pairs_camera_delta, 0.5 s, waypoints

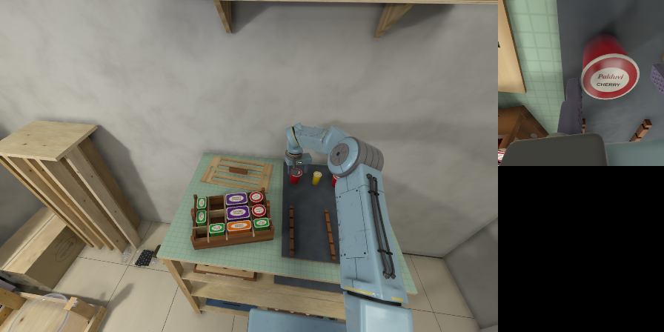R 186 24 952, 0 73 68, 99 -9 9, 64. Camera 739, 0 -73 -68

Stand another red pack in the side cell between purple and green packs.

position x=+1 y=+2 z=+1 rotation rx=+0.1 ry=+0.0 rz=+0.0 grip=-15
